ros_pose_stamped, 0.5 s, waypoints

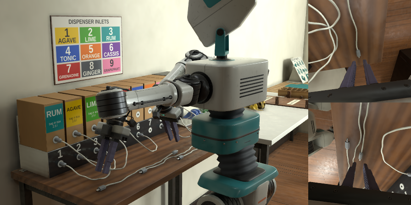R 331 -20 931, 6 -42 -90, 99 14 0, 25. L 269 446 931, -5 42 -91, -99 -12 0, 25. Base. Camera -772 1247 1451, 68 -70 -21, -72 -70 -1
right_pose: {position: {x: 0.3312, y: -0.0202, z: 0.9306}, orientation: {x: 0.640, y: 0.736, z: -0.145, w: 0.165}}
right_gripper: {position: 0.0246}
left_pose: {position: {x: 0.2690, y: 0.4463, z: 0.9310}, orientation: {x: -0.731, y: 0.647, z: 0.164, w: 0.143}}
left_gripper: {position: 0.0245}
base: {forward: 0.0000, left: 0.0000, turn_left: 0.000}

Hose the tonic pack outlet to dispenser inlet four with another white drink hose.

right_pose: {position: {x: 0.3340, y: -0.0223, z: 0.8684}, orientation: {x: 0.643, y: 0.736, z: -0.139, w: 0.161}}
left_pose: {position: {x: 0.2708, y: 0.4470, z: 0.8679}, orientation: {x: -0.736, y: 0.642, z: 0.161, w: 0.143}}
base: {forward: 0.0000, left: -0.0001, turn_left: 0.000}
